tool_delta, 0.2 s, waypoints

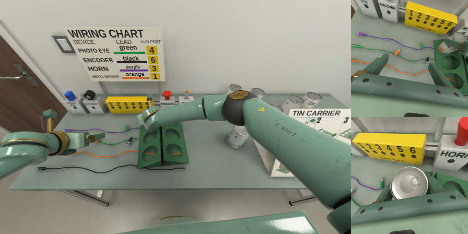R -145 501 456, -31 67 67, 91 0 42, 74. L -348 428 283, 0 74 67, 100 0 0, 106. Base. Camera 1447, 0 75 66, 100 0 0

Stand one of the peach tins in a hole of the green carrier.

R498500502500500501523 L499499500499500499500 B500500500
